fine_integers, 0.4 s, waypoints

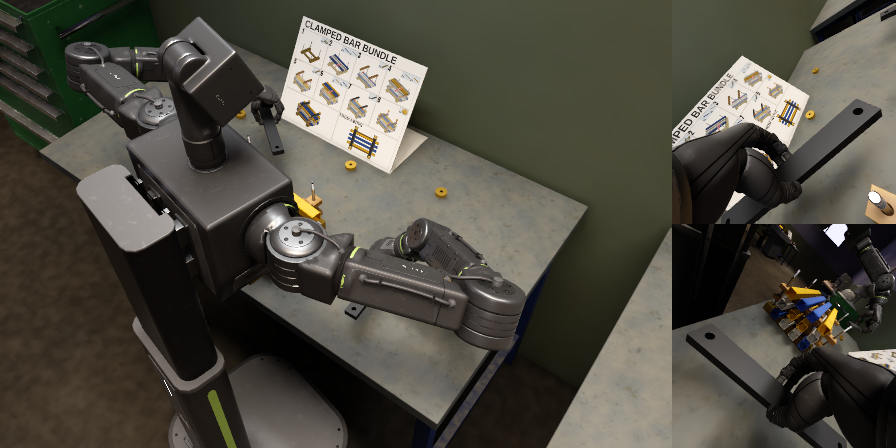R 322 -153 87, 0 1 -100, -26 97 1, 25, tips 13 21 104, 20 59 105, 5 59 105, -8 34 49, -18 35 43. L 404 374 157, 0 -1 -100, -91 42 -1, 25, tips 13 -21 104, 20 -59 105, 5 -59 105, -8 -34 48, -18 -34 43. Base. Camera -264 -731 1190, 41 52 -75, 76 -65 -2
32201,-15293,8686,-4061,31128,87,2497,1260,2115,10440,1976,5868,10523,497,5876,10487,-829,3411,4876,-1814,3453,4343,40425,37378,15744,-16951,26441,-117,2499,1277,-2119,10435,1977,-5873,10534,535,-5883,10503,-796,-3375,4823,-1787,-3359,4346,0,0,0

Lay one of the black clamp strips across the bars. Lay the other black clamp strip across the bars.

29525,-3830,13754,-2785,31208,1042,1023,1475,3895,9922,1876,4938,10306,528,4939,10182,-830,3509,4710,-1802,3545,4269,32013,36004,20068,-10183,29888,-1102,991,1378,-3920,9835,1870,-4914,10309,502,-5031,10230,-847,-3427,4785,-1781,-3459,4275,-14,4,0
